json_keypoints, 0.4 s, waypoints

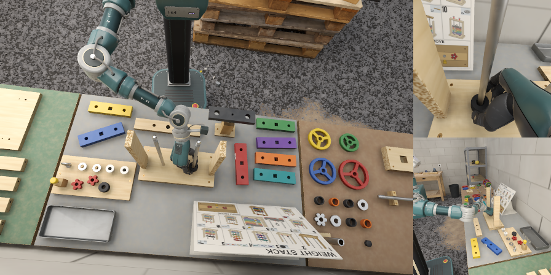R 684 50 49, 23 44 -87, 88 -47 0, 21, tips 14 22 124, 15 71 126, 7 45 63, -10 43 56, -22 42 51. Base. Camera 879 3 933, -34 12 -93, 6 99 10
{"arm": {"points": [655.6, -2.3, 153.3, 665.5, 60.1, 49.2, 702.0, 40.7, 49.2], "thumb": [14.1, 21.7, 123.8], "index": [14.8, 70.7, 125.6], "middle": [6.7, 45.2, 62.9], "ring": [-10.1, 42.7, 55.8], "little": [-22.0, 41.5, 50.8]}, "base": [0.0, 0.0, 0.000]}

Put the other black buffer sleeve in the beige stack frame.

{"arm": {"points": [656.0, -1.2, 154.3, 662.2, 61.8, 49.4, 705.3, 38.8, 49.6], "thumb": [14.1, 16.7, 123.8], "index": [14.9, 76.9, 125.7], "middle": [6.7, 42.9, 70.4], "ring": [-10.0, 40.4, 62.0], "little": [-21.1, 39.3, 56.0]}}
